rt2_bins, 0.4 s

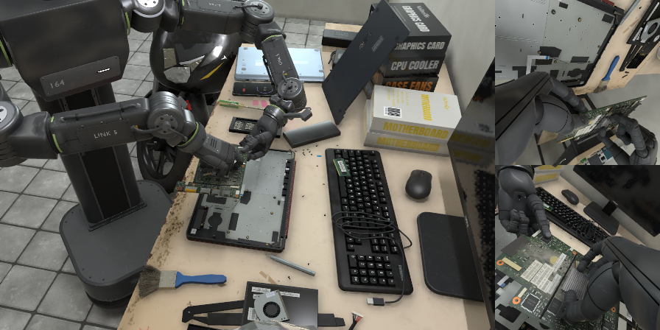R 536 159 166, -14 10 -99, 64 77 -1, 19, tips 14 17 91, 15 59 93, 5 38 52, -8 37 47, -19 35 43. L 510 238 161, 25 -94 24, -6 23 97, 0, tips 12 -36 104, 19 -45 105, 5 -45 105, -8 -33 51, -18 -33 46. Camera 1103 -155 798, -60 40 -69, 56 83 1

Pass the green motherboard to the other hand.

0 128 128 128 128 128 128 199 128 119 132 127 138 133 128 128 128 128 128 128 128 128 128 128 128 128 128 128 128 255 128 128 128 128 128 128 128 128 128 128 128 126 128 128 127
